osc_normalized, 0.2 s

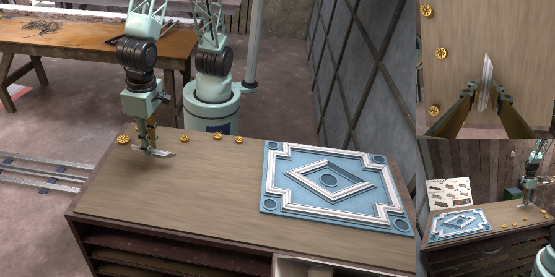R 459 -354 87, 0 -1 -100, 85 -53 1, 24. Base. Camera 1277 -378 786, -74 21 -64, 26 96 1

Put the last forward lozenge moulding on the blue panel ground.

[0.092, 0.254, 0.055, 0.008, 0.006, -0.046, 0.83, 0.000, 0.000, 0.000]
